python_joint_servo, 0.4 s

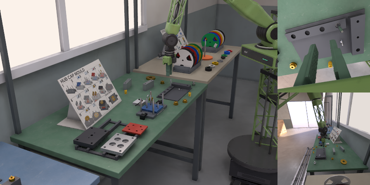R joints 7 49 119 0 13 39, 751 -83 118, 0 0 -100, -72 -70 0, 26. Torso joints 816. Base. Camera 1512 1757 788, -27 -89 -37, -96 29 -2
arm.servo_j([0.120, 0.848, 2.071, 0.003, 0.219, 0.677])
arm.gripper.move(0.026)
torso.move(0.816)
base.move(0.000, 0.000, 0.000)

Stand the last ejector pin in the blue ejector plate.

arm.servo_j([0.172, 0.858, 2.125, -0.012, 0.159, 0.641])
